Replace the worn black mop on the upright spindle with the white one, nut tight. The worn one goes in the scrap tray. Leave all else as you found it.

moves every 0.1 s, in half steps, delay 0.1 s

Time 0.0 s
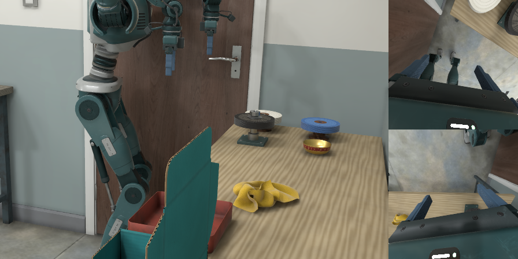C516 R482580715499600500506500600110e421484698 L520571798499600499494499400110e493485862

hold
B500498500
B500494501
B500489502
B501483504
B501478505
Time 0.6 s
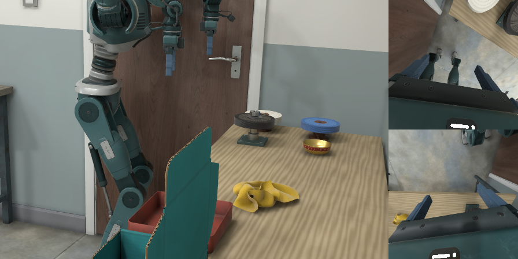C516 R482580712499600500505500600110e421484696 L520571796499600499494499400110e492485860

B501473505
B501469506
B502466507
B502464507
B502463507
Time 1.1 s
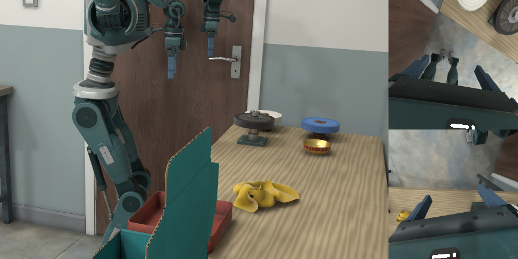C516 R484580698499600500503500600110e424484681 L520571782500600499497499400110e491485847

B501463507
B501464507
B501466507
B502468506
B502472506
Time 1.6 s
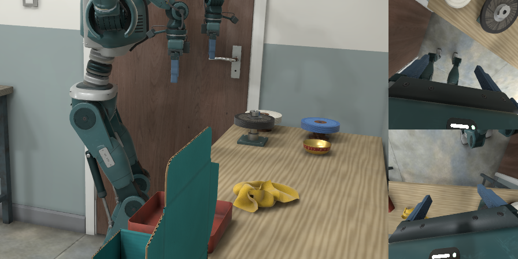C516 R487580681499600500501500600110e427484663 L521571766500600500499499400110e490485829

B501476505
B500481504
B500486502
B500492501
hold
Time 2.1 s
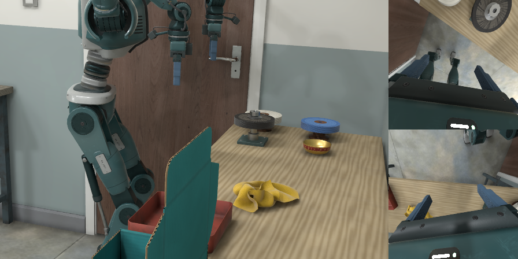C516 R489580672499600500499500600110e429484651 L521571757500600500501500400110e490485819

hold
hold
hold
hold
R502508502507500496460
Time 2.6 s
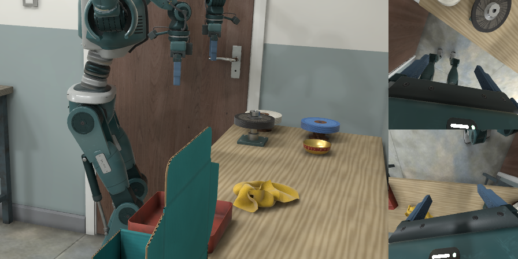C516 R489580671499600500499500600110e429484650 L521572757500600499501499400110e490485818

R508518507519498492500
R515534511532488485500
R524546517540474479500
R543558528541452473500
R559564538538440469500
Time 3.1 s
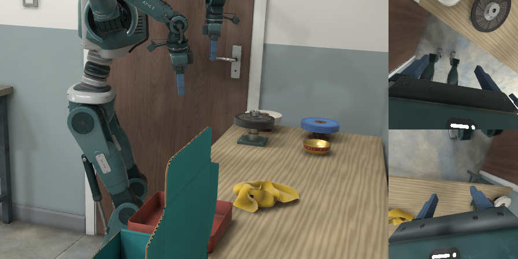C516 R493588674509596526485476596073e425496643 L521571756500600499501499400110e490485818

R572560548533462481500
R577552553527494500500
R572538550522536524500
R564526541517568541500
R557516537511582551500
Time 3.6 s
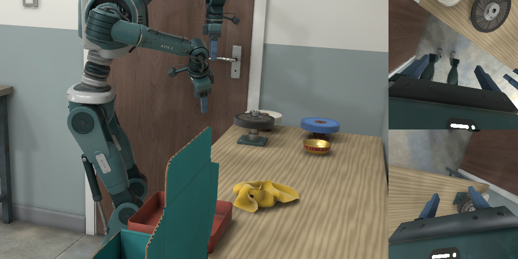C516 R511601687510586550480452585070e436535632 L521572756500600499501499400110e490485818

R553510538508586556500
R552508540506588556500
R552506540502588555500
R554506539498588556500e574542539
R556506541495590554500
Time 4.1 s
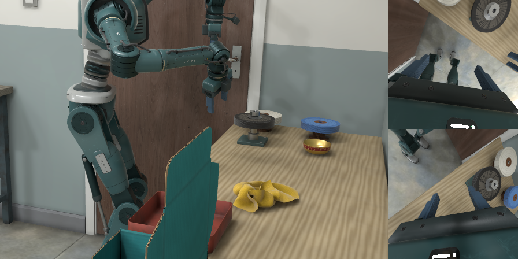C516 R525603697505588548566461564070e451560640 L521571756500600500501500400110e490485818

R559508546490590549500
R560510550485590546500
R565510555481588543500
R570510560476588538500
R576512567469584527500
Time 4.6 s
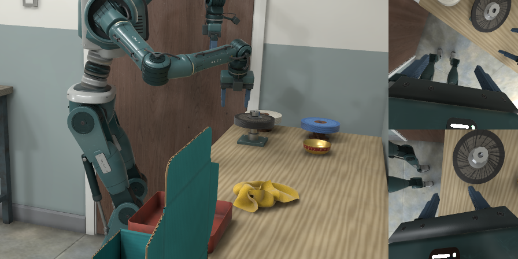C516 R540606708500593536600500502070e474568655 L521571756500600500501500400110e490485818

R579516571463578520500
R571516564463564510500
R559514557468548503500
R543510540477530499500
R528506525485518497500
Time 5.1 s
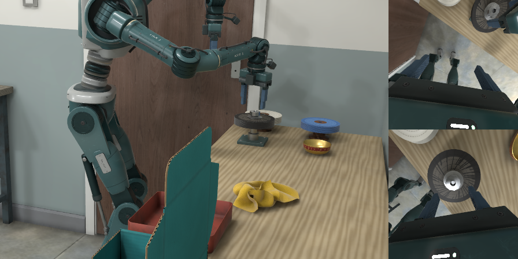C516 R559609726498600505579504439070e496565682 L521571757500600499501500400110e490485818

R515504511491508498500
hold
R502502500500500498500
hold
R500502500500500500484
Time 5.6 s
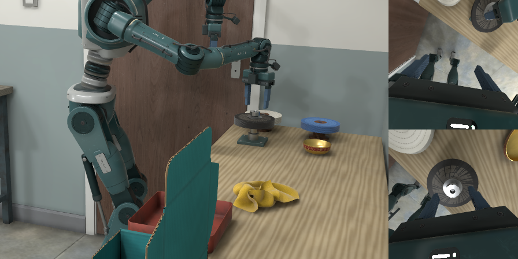C516 R562610728500600500576500435070e499564689 L521571756500600499501499400110e490485818

R498516500
R496532499
R496540499
R498538500e493510497
R500524500
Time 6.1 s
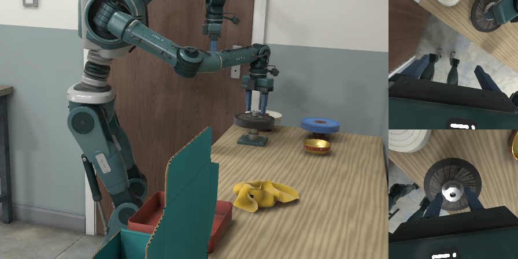C516 R562616728500600500576500435054e498566689 L521572756500600499501499400110e490485818

hold
R500500500
hold
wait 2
R500500500500500500460
R500500500500500500460
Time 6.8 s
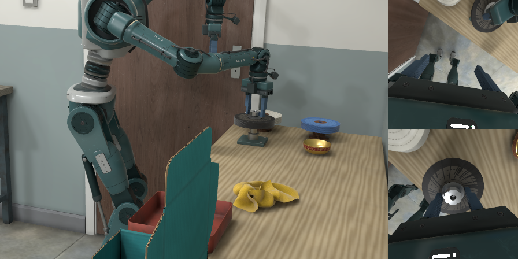C516 R561618728500600500576500435053e498567689 L521571757500600499501499400110e490485818

R500500500500500500460
R500500500500500500460
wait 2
R502500498500494500500
R502500498500478500500
R502500500500452500500
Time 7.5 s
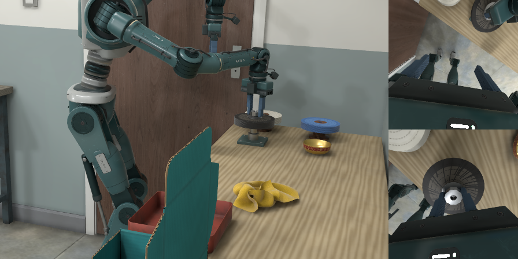C516 R561618728500600500577500436037e498567689 L521571757500600499501499400110e490485818

R502500500500420500500
R502500498500398500500
R502498498500390500500
R503498497500386500500e507482492
R503498497500386500500
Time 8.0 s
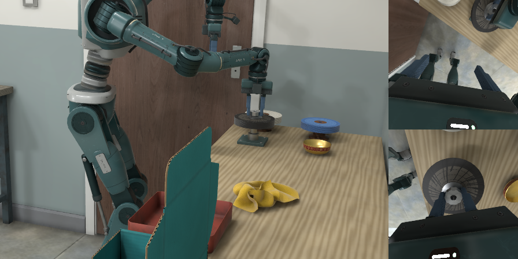C516 R561618729500600500600500502037e498565688 L521571757500600499501499400110e490485818

R503498497500386500500
R506498499500388498500
R506498499500388498500e507482496
R506498499500386498500
R506498499500386498500
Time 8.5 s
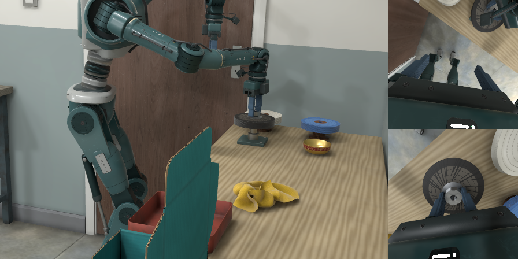C516 R561618728499600500552500586037e499562686 L521571756500600499501499400110e490485818

R506498501500386498500
R504498501500386498500
R504498501500388498500
R504498501500388498500e505484497
R504498501500386498500
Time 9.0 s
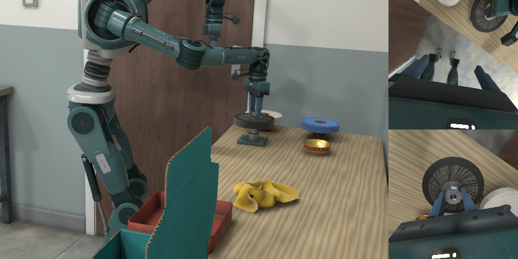C516 R561618728499600500454500589036e500559685 L521571756500600499501499400110e490485818

R504498501500386498500
R504498501500388498500
R504498501500388498500
R504498501500386498500
R504498501500386498500e504486499
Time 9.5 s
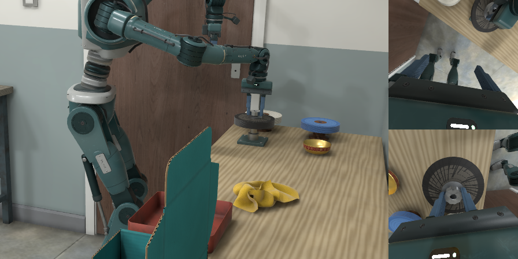C516 R561618728499600500402499518036e500557685 L521571756500600499501499400110e490485818

R504498501500386498500
R504498501500388498500
R504498501500388498500
R504498501500388498500
R504498501500386498500e504488499
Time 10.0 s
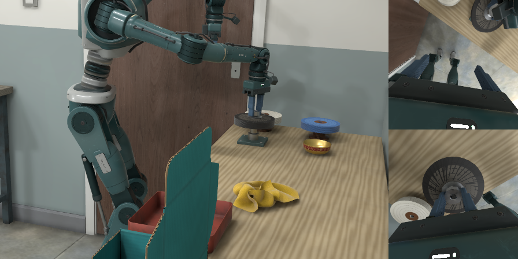C516 R561618728499600500440499420036e501555685 L521571757500600499501499400110e490485818

R504498501500386498500
R504498501500386498500
R504498501500408498500
R504498501500450498500
hold
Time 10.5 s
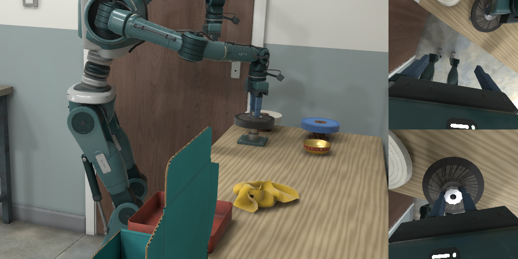C516 R561618728499600500532500405036e501553684 L521571756500600499501499400110e490485818

hold
R500500500500500500500
hold
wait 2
R502500502500546498513 L497504495495492503500
R504498501502590498500 L495508489487482505500
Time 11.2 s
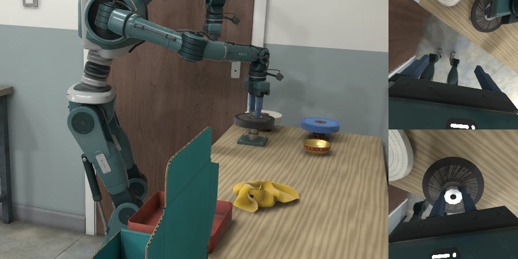C516 R561618728499600500536500407036e501553684 L521571756499600499501499400110e490485818

R503500503502612500500 L492516483477470509500
R498500500500614500500 L491522475468456515500
R498500500500614500500e500502500 L489526468458442523500
R500500500500612500500 L488528462451432529500
R500500500500614500500 L489528459448428536500e523540557
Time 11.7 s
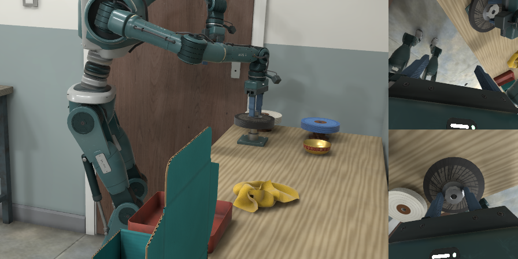C516 R561618728500600500440500420049e501555684 L519577750492595470540476412110e493489826

R500500500502614502500 L491528461447428540500
R500500500502614500500 L494526464450428542500
R500502500500614500500 L495526468452428541500
R498500502500612500500 L498526474456428540500
R500500500500612500500e498506502 L502530481459426540500
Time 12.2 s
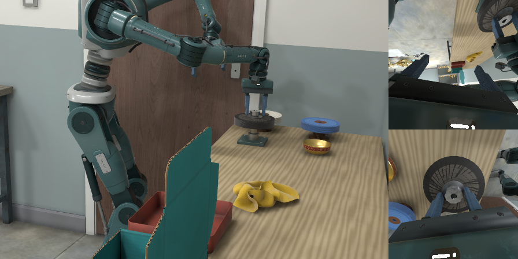C516 R561618728500600500401500510049e500557685 L517584741497568427592473471110e499503840

R500500500502614500500 L507532486463426539500
R500500500502614500500 L510534490467424536500
R500500498500614502500e498504502 L515534495464424534500
R500500500500614502500 L516534499463424535500
R500500500500614500500 L522536506456426534500
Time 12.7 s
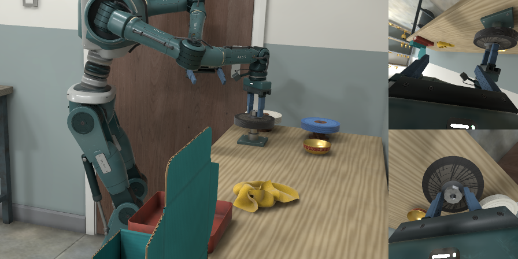C516 R561618728500600500457500590049e500559685 L519593738533546418591509541110e503522846

R498502500502614500500 L527536511450428533500
R500500500502614500500 L531534518444432535500
R500500500500614500500 L534532523436440534500
R500500500500614500500e499508504 L535530529430448534500
R500500500500614500500 L538528535423454533500e428618516
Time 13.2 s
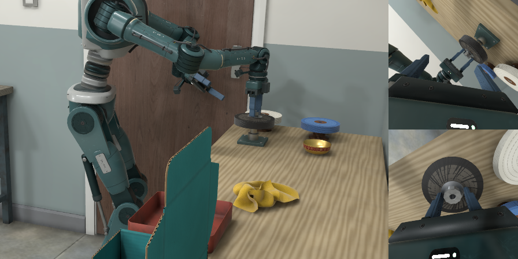C516 R561618728500600500556500583049e499563687 L527602742568525431543561566110e497562851

R500500500500612500500 L541524538419458532500e428598506
R500502500500612500500 L541524540419460530500e432584496
R500500500502614500500 L539522537428466526500e446566489
R500500500502614500500 L531518528441474519500e462546486
R500500500500614500500 L523512522458482513500
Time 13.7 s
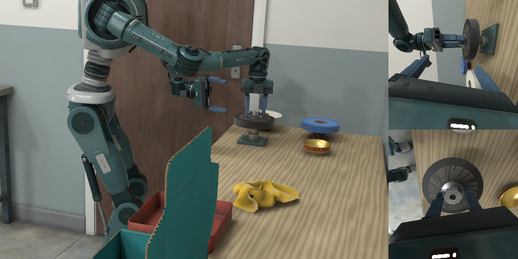C516 R561618728500600500600500495049e498565688 L537608752586504450505598517110e480586852

R500500500500606500500 L513506514473488508500
R500500500500568500500 L506502507486494503500
R500500500500526500500 L502502502
R500500500
L500500500
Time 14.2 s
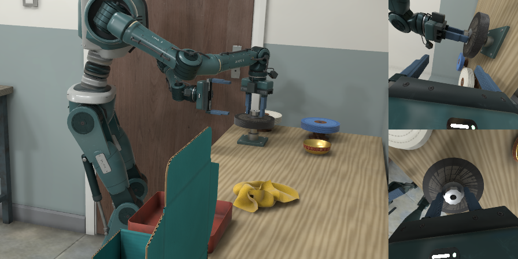C516 R561618728500600500579500438049e497568690 L539610754590500456500600500110e476591850

R500500500500496500460
R500500500500484500460
R500500500500466500460
R500500500500434500463
R500500500500406500500e504484491
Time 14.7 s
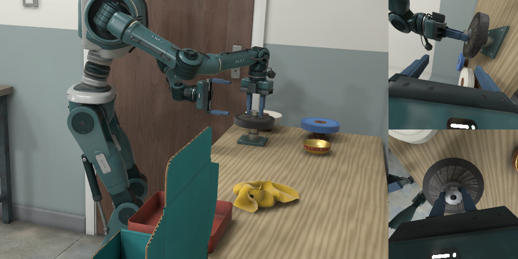C516 R561618728500600500588500453037e497568689 L539610754590500456500600500110e476591850

R502500500500392500500
R502500500500390500500
R502500500500390498500
R502500500500388498500
R502500500500388498500e506482490
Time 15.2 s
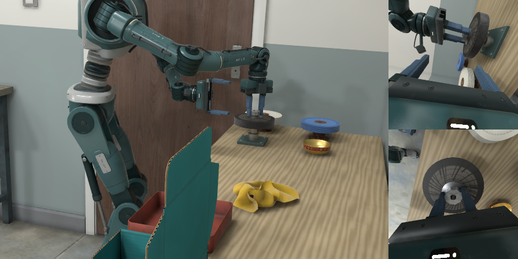C516 R561618728500600500589500547036e498565688 L539610754590500456500600500110e476591850

R504500499500390498500
R504500501500390498500
R504500501500388498500
R504500501500388498500
R504500501500390498500
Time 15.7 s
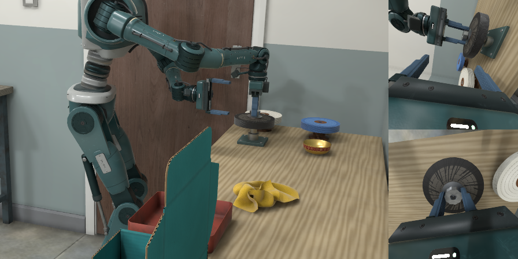C516 R561618728500600500508500600036e499561686 L539610754590500456500600500110e476591850

R504500501500390498500
R505500503500388498500e505484497
R505500503500388498500
R505500503500390498500
R505498503500390498500
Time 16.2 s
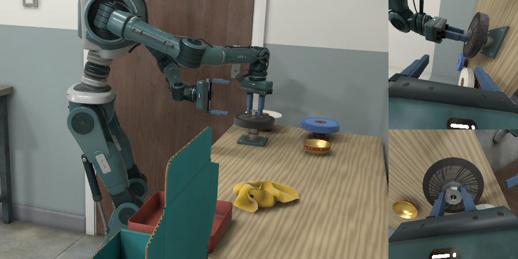C516 R561618728499600500426499568036e500558685 L539610754590500456500600500110e476591850

R503498503500388498500
R503498503500388498500
R503498503500390498500e504486499
R503498503500390498500
R503498503500388498500
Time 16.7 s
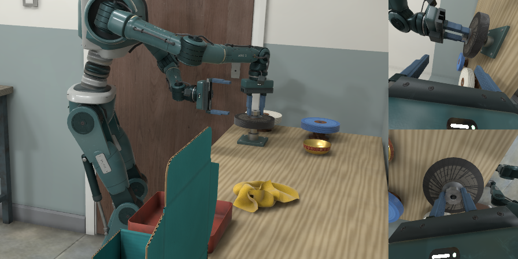C516 R561618728499600500406499465036e500556685 L539609755590500456500600500110e476591850

R503498503500388498500
R501498504500388498500
R501498504500388500500
R501498504500388500500e504488501
R500498502500390500500
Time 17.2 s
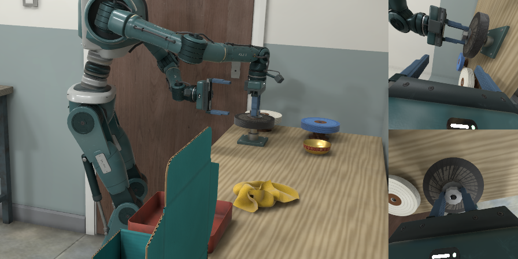C516 R561618728500600500479500402036e501554684 L539610754590500456500600500110e476591850

R500498502500396500500
R500498502500434500500
R500500502500474500500
hold
hold
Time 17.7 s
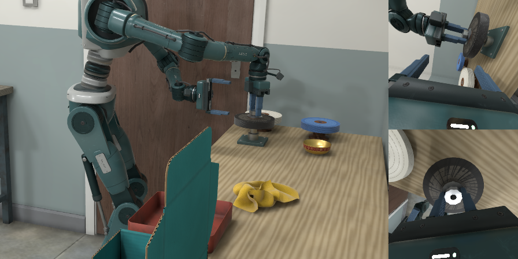C516 R561618728500600500538500408036e501553684 L539610754590500456500600500110e476591850

R500500502500546500513
R500500502500592500500
R500500498500614500500e500502500
R500500498500614500500
R500500498500614500500
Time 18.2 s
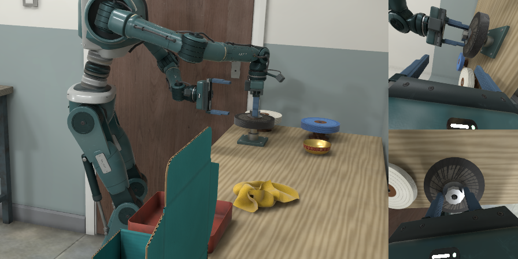C516 R561618728500600500477500403049e501554685 L539610755590500456500600500110e476591850

R498502500502614500500
R500500500502614500500
R500500500500614500500e498504500
R500500500500612500500
R500500500500612500500
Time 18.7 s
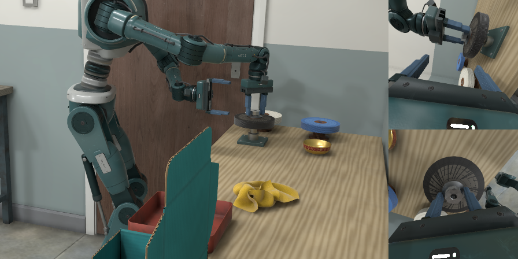C516 R561618728500600500405500470049e500556684 L539610754590500456500600500110e476591850

R500500498500614502500
R500500500502614500500e500506502
R500500500500614500500
R500500500500614500500
R500500500502614500500
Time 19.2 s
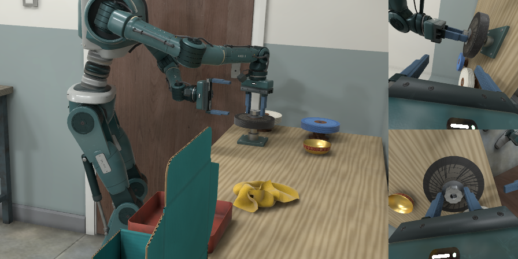C516 R561617728500600500425500566049e500558685 L539610754590500456500600500110e476591850

R500500500502614500500
R500502500500612500500e498506502
R500502500500614500500
R500500500500614500500
R498500500502614500500
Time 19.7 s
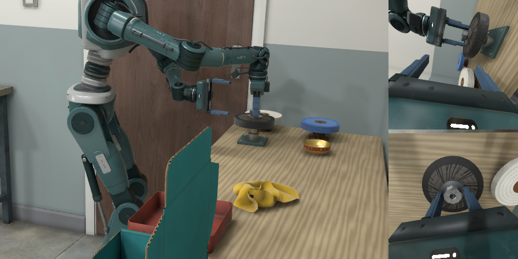C516 R561618728500600500519500598049e499561686 L539610755590500456500600500110e476591850

R500500500502612500500
R500500500502612500500e499508504
R500500500500614500500
R500500500500614500500
R500500500502614500500
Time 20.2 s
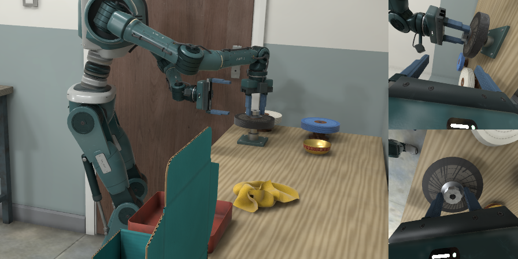C516 R561618728500600500594500535049e498564687 L539610755590500456500600500110e476591850

R500500500500614500500e497510505
R500502500500614500500
R500500500500606500500
R500500500500568500500
R500500500500526500500
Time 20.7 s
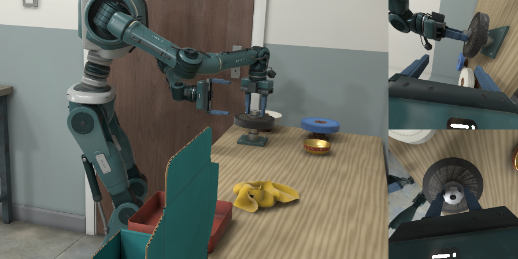C516 R561618728500600500585500447049e497567689 L539610754590500456500600500110e476591850

R500500500
hold
R500500500500496500460
R500500500500484500460
R500500500500466500460
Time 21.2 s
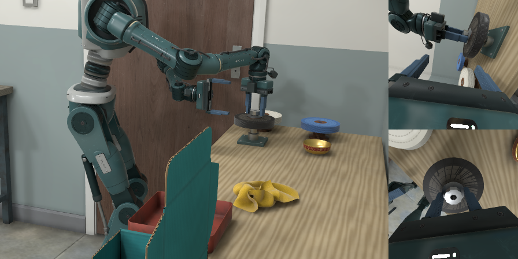C516 R561618728500600500580500439045e497568689 L539610754590500456500600500110e476591850

R500500500500434500460
R500500500500406500500
R502500500500392500500e504482489
R502498500500388500500
R502498500500388500500
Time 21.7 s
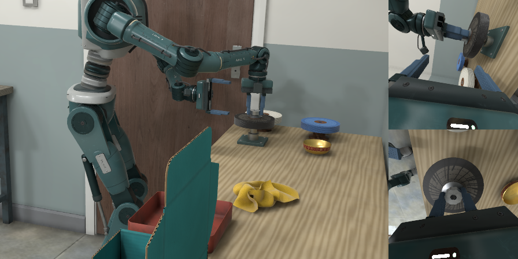C516 R561618728500600500600500508037e498566688 L539610754590500456500600500110e476591850

R502498500500390500500
R502498500500390500500
R504498499500388498500e505482493
R504498499500388498500
R504498499498390498500
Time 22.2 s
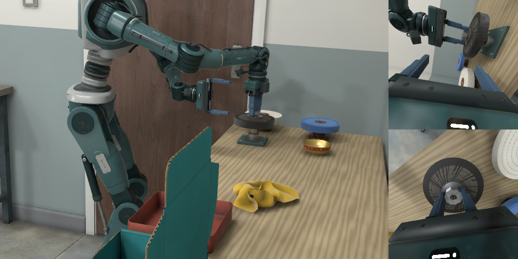C516 R561618728500600500546500589037e499562686 L539609755590500456500600500110e476591850

R504498501498390498500
R504498501500388498500
R504498501500388498500
R504498501500388498500e505484497
R504498501500388498500
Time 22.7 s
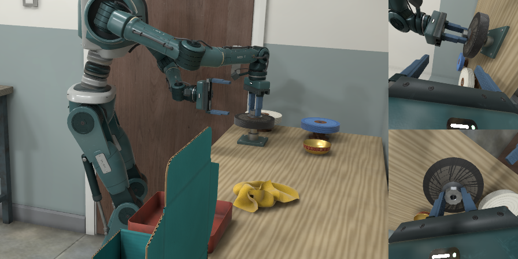C516 R561618728500600500450500587037e499560685 L539610754590500456500600500110e476591850

R505498503500390498500
R505498503500390498500
R503498503500388498500
R503498503500388498500
R503498503500388498500e503486497
